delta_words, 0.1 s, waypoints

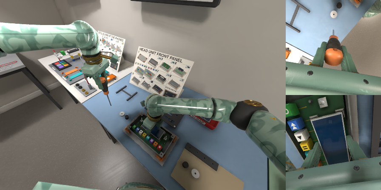R 53 531 257, 1 100 -1, 64 0 77, 57. L -192 321 379, 1 100 0, -30 0 -95, 31. Base. Camera 573, 0 72 69, 100 0 0

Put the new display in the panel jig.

R right 1 down 4 tipaway 0 open 10 L right 0 close 31 B500500500
